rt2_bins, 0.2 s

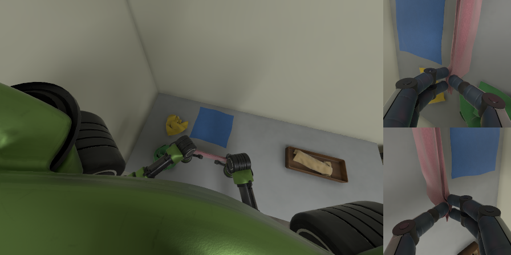R 307 -136 965, 53 0 -85, 85 0 53, 0, tips 0 -6 145, 12 9 147, -12 9 147. L 308 97 965, 53 0 -85, -85 -1 -53, 0, tips 0 10 145, 12 -6 147, -12 -5 147. Base. Head 18 66. Camera 88 18 1783, 39 13 -91, 30 -95 0

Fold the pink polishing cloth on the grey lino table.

0 130 128 127 128 128 128 255 128 128 128 128 128 128 128 128 128 130 128 127 128 128 128 255 128 128 128 128 128 128 128 128 128 128 128 128 128 128
